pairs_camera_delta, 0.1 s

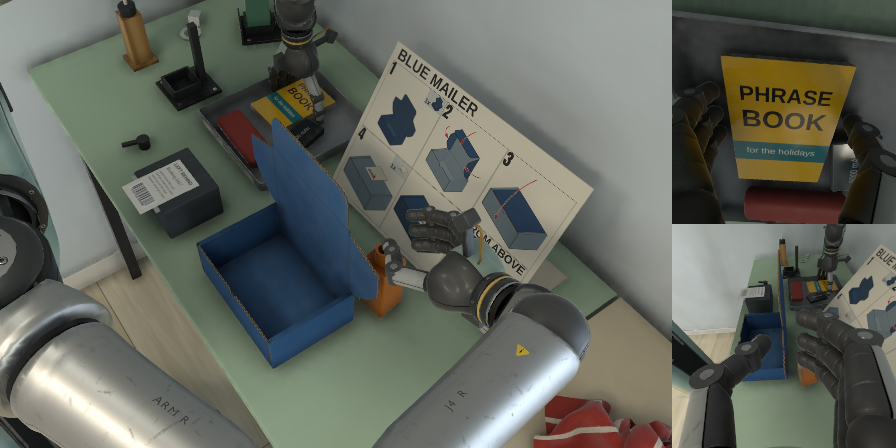R 87 20 896, -54 -39 75, 82 -45 35, 23, tips 0 -21 145, 23 19 147, 0 19 147, -23 19 147. L -73 -260 1500, 0 61 79, 59 64 -49, 115, tips 0 67 145, 23 -65 147, 0 -65 147, -23 -65 147. Base. Camera 1041, 0 -62 -79

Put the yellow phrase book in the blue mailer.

R: position x=+0 y=+0 z=+0 grip=+1 thumb thumb_x=+0 thumb_y=+0 thumb_z=+0 index index_x=+0 index_y=+0 index_z=+1 middle middle_x=+0 middle_y=+0 middle_z=+1 ring ring_x=+0 ring_y=+0 ring_z=+1 | L: position x=+0 y=+0 z=+0 grip=-9 thumb thumb_x=+0 thumb_y=-7 thumb_z=+0 index index_x=+0 index_y=+5 index_z=+0 middle middle_x=+0 middle_y=+5 middle_z=+0 ring ring_x=+0 ring_y=+5 ring_z=+0 | base forward=+0 left=+0 turn_left=+0.0
